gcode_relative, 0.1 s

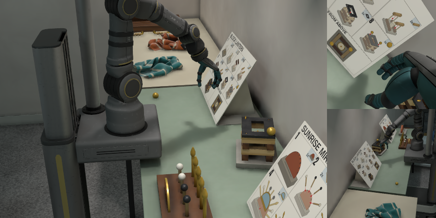R 371 182 185, -18 -3 -98, 98 9 -18, 41, tips 12 13 105, 18 66 106, 3 67 106. Base. Camera 100 -1430 836, 6 91 -42, 100 -8 -3

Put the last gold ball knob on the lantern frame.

G91 G1 X-13.5 Y25.0 Z0.0 A0.2 B-0.7 C5.8 S41.4
